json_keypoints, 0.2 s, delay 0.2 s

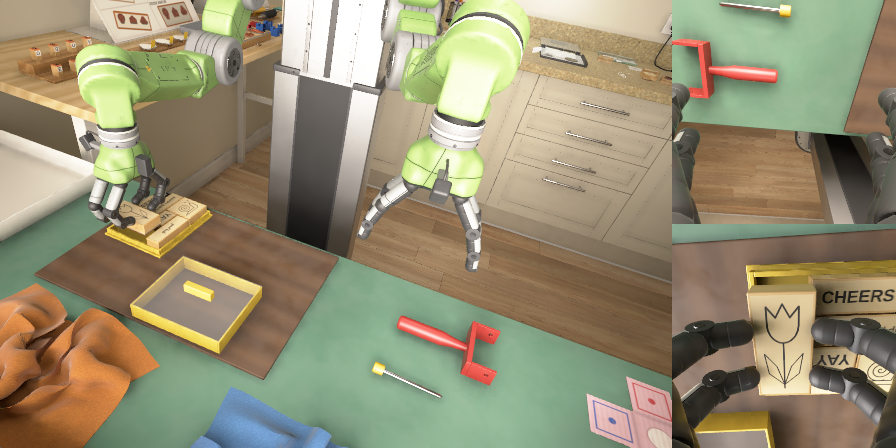R 415 -192 54, 0 0 -100, -99 11 0, 35, tips 18 -26 130, 18 25 130, -18 25 130, -18 -25 130. L 447 307 208, 0 0 -100, 0 -100 0, 126, tips 18 74 147, 18 -74 147, -18 -74 147, -18 74 147. Base. Camera 927 287 553, -79 -16 -59, -29 95 14
{"right": {"points": [415.0, -192.0, 174.2, 442.4, -194.5, 54.2, 387.8, -188.5, 54.2], "thumb": [18.4, -26.0, 130.1], "index": [18.4, 24.9, 130.1], "middle": [-18.4, 25.0, 130.0], "ring": [-18.4, -25.2, 130.4]}, "left": {"points": [446.8, 307.4, 327.9, 447.0, 234.3, 208.0, 446.9, 380.4, 207.9], "thumb": [18.4, 74.0, 146.6], "index": [18.4, -74.1, 146.5], "middle": [-18.4, -74.1, 146.5], "ring": [-18.4, 74.1, 146.5]}, "base": [0.0, 0.0, 0.000]}

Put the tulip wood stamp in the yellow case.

{"right": {"points": [415.4, -192.1, 156.1, 435.4, -193.8, 36.1, 395.5, -189.4, 36.1], "thumb": [18.4, -22.6, 128.6], "index": [18.4, 18.4, 127.6], "middle": [-18.4, 18.0, 127.0], "ring": [-18.4, -17.8, 127.8]}, "left": {"points": [447.4, 307.4, 327.6, 447.4, 234.3, 207.7, 447.4, 380.4, 207.6]}, "base": [0.1, 0.0, 0.000]}
